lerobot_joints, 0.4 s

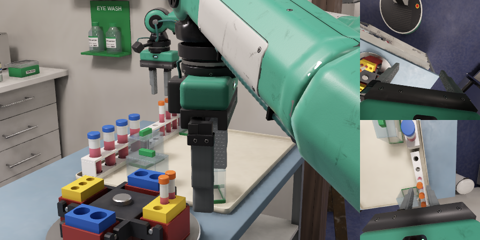R joints 96 60 -95 64 -88 91 -69, 660 -579 1017, -1 0 -100, 96 -30 -1, 34. L joints 107 75 -80 133 -69 105 -118, 379 327 1133, 0 0 -100, 0 100 0, 110. Torso joints 638. Base. Camera 306 843 1354, 20 -94 -28, -98 -20 -2
{"right_j1.pos": 95.9, "right_j2.pos": 59.8, "right_j3.pos": -95.2, "right_j4.pos": 64.2, "right_j5.pos": -87.5, "right_j6.pos": 91.4, "right_j7.pos": -68.5, "right_grip.pos": 31, "left_j1.pos": 106.7, "left_j2.pos": 74.5, "left_j3.pos": -80.4, "left_j4.pos": 132.8, "left_j5.pos": -68.8, "left_j6.pos": 105.4, "left_j7.pos": -118.4, "left_grip.pos": 100, "t1.pos": 638.3, "forward.pos": 0.0, "left.pos": 0.0, "turn_left.pos": 0.0}

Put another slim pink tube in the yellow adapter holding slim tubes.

{"right_j1.pos": 94.0, "right_j2.pos": 60.1, "right_j3.pos": -95.3, "right_j4.pos": 65.0, "right_j5.pos": -87.6, "right_j6.pos": 89.3, "right_j7.pos": -68.0, "right_grip.pos": 31, "left_j1.pos": 106.7, "left_j2.pos": 74.5, "left_j3.pos": -80.4, "left_j4.pos": 132.8, "left_j5.pos": -68.8, "left_j6.pos": 105.4, "left_j7.pos": -118.4, "left_grip.pos": 100, "t1.pos": 638.3, "forward.pos": 0.0, "left.pos": 0.0, "turn_left.pos": 0.0}
